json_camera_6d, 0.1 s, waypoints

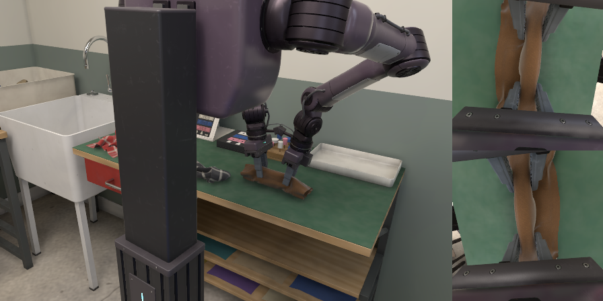R 204 95 1196, -20 86 48, 56 -31 77, 26. L 123 74 1246, 15 95 27, -55 31 -77, 26. Base. Camera 1404, 2 -92 -38
{"right": {"position": [0.204, 0.095, 1.196], "rotation": [-0.807, -0.418, 0.417, 0.557, -0.306, 0.772], "gripper": 0.026}, "left": {"position": [0.123, 0.074, 1.246], "rotation": [0.819, 0.029, -0.573, -0.553, 0.308, -0.774], "gripper": 0.026}, "base": [0.000, 0.000, 0.000]}

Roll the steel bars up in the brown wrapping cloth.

{"right": {"position": [0.187, 0.124, 1.181], "rotation": [-0.817, -0.410, 0.405, 0.542, -0.310, 0.781], "gripper": 0.016}, "left": {"position": [0.106, 0.102, 1.232], "rotation": [0.821, 0.029, -0.571, -0.550, 0.309, -0.776], "gripper": 0.017}, "base": [0.000, -0.001, 0.000]}
